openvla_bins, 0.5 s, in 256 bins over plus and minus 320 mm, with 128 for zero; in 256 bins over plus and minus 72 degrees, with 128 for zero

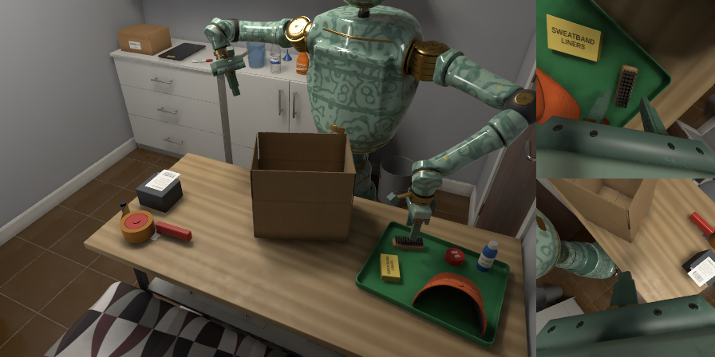R -114 -306 1370, 28 93 25, -80 37 -47, 0. L 440 156 1185, 2 80 60, 13 -60 79, 50. Base. Camera 919, -2 -80 -60

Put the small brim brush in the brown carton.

128 128 128 128 128 128 0 129 144 140 127 129 128 115 128 128 128
